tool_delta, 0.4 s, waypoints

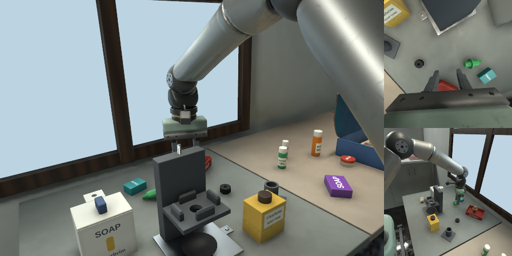R -28 308 642, 0 100 -4, -99 -1 -16, 42. Camera 413, -1 31 95, 100 4 0

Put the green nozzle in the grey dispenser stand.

R501528516480540587500
